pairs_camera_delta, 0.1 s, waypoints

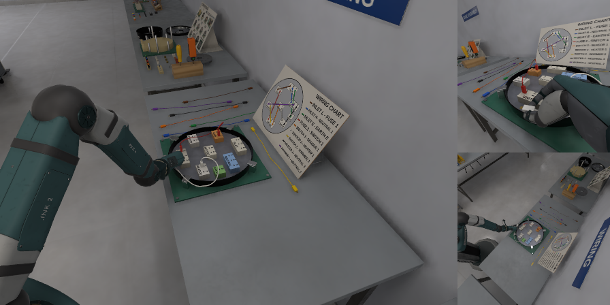R -226 30 1048, -35 10 93, 86 -36 36, 1, tips 16 35 124, 16 59 125, 7 44 67. Base. Camera 766, 0 -76 -65

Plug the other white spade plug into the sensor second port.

position x=+9 y=-26 z=-13 rotation rx=-3.2 ry=+1.7 rz=-10.8 grip=-1 thumb thumb_x=+0 thumb_y=+8 thumb_z=-3 index index_x=+1 index_y=-8 index_z=-3 middle middle_x=+0 middle_y=+0 middle_z=-3 | base forward=+0 left=+0 turn_left=+0.0
